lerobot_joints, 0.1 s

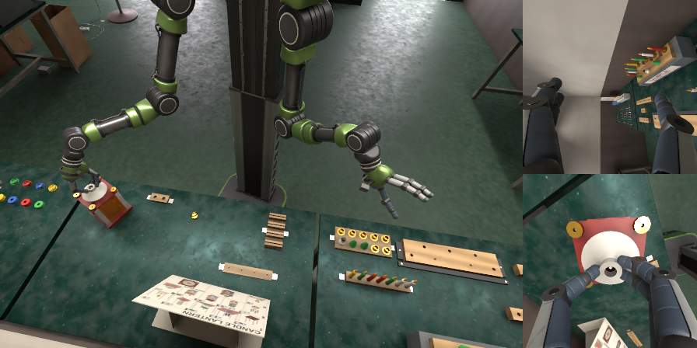R joints 29 15 79 16 -57 156, 566 -461 221, 0 1 -100, -99 15 0, 23, tips 0 -21 145, 12 19 146, -12 20 146. L joints 60 -5 132 0 -85 0, 340 664 512, 49 86 -14, -8 -12 -99, 126, tips 0 75 145, 12 -74 147, -12 -74 147. Torso joints 832. Base. Camera 852 406 1176, -54 -21 -81, -39 92 3
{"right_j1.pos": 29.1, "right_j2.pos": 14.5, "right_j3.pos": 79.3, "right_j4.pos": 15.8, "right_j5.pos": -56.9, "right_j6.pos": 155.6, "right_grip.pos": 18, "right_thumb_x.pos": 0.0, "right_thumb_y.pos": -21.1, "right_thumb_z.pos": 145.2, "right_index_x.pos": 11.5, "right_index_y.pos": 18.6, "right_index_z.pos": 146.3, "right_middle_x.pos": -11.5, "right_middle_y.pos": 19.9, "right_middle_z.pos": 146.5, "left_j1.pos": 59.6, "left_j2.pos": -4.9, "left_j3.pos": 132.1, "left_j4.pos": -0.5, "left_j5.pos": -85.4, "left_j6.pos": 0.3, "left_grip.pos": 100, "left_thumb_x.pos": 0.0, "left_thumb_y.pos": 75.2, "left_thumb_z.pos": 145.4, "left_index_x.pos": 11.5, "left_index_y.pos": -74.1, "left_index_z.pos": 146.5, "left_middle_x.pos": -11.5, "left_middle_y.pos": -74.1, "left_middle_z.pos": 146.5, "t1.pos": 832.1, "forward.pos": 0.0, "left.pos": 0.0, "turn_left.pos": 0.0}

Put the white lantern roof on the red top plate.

{"right_j1.pos": 29.1, "right_j2.pos": 14.5, "right_j3.pos": 78.2, "right_j4.pos": 16.1, "right_j5.pos": -55.7, "right_j6.pos": 155.2, "right_grip.pos": 7, "right_thumb_x.pos": 0.0, "right_thumb_y.pos": -13.3, "right_thumb_z.pos": 143.0, "right_index_x.pos": 11.5, "right_index_y.pos": 12.9, "right_index_z.pos": 144.5, "right_middle_x.pos": -11.5, "right_middle_y.pos": 12.2, "right_middle_z.pos": 143.9, "left_j1.pos": 59.6, "left_j2.pos": -4.9, "left_j3.pos": 132.1, "left_j4.pos": -0.5, "left_j5.pos": -85.4, "left_j6.pos": 0.3, "left_grip.pos": 100, "left_thumb_x.pos": 0.0, "left_thumb_y.pos": 75.2, "left_thumb_z.pos": 145.4, "left_index_x.pos": 11.5, "left_index_y.pos": -74.1, "left_index_z.pos": 146.5, "left_middle_x.pos": -11.5, "left_middle_y.pos": -74.1, "left_middle_z.pos": 146.5, "t1.pos": 832.1, "forward.pos": 0.0, "left.pos": 0.0, "turn_left.pos": 0.0}
